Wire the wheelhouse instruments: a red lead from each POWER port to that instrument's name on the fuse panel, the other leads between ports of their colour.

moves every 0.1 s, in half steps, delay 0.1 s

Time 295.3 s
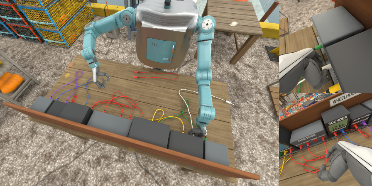C559 R443671373580556479445556438014t517526606i517568607m507544574e409637471 L576703293443579476418445514000t514464605i518442608m506454562e600662378

L493496482
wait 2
L496498492t504489494i503512493
L500500502t501500500i500501500
L500500502t499501500i498500500
Lt499502500i496499499
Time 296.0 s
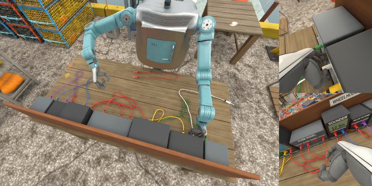C559 R443671373580556479445556439014t517526606i517568607m507544574e409637471 L576703293443578475418445515002t515464605i521441609m506454562e601663379

Lt499503500i499499499
Lt500503500i500498499
L500492506t501509501i499492499m500501504e510500500
L504480512t502507501i498491499m500501506
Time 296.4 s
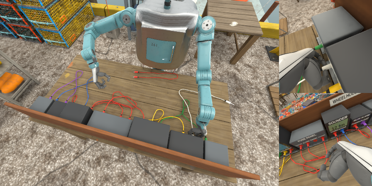C559 R443672373580556479445556439014t517526606i517568607m507544574e409637471 L576702293443578476418445515008t514469605i518437608m506455563e602663379

L511464524500498500500t503504501m500500506
L521454535500494498500i499498501m500500506
L551462530498484492500i500501501m500501505
L583476517496472486500t501500500m500501504
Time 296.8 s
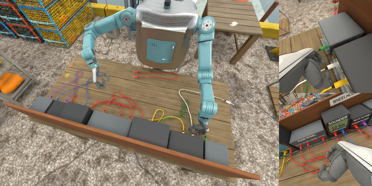C559 R443671373580556479445556438014t517526606i517568607m507544574e409637471 L582694299446580472416447511015t516473606i517431608m506456571e606665382

L610490504497460480500m500501503
L620500500497456476500
L624502512499456476500
L621500528499458478500e547500518
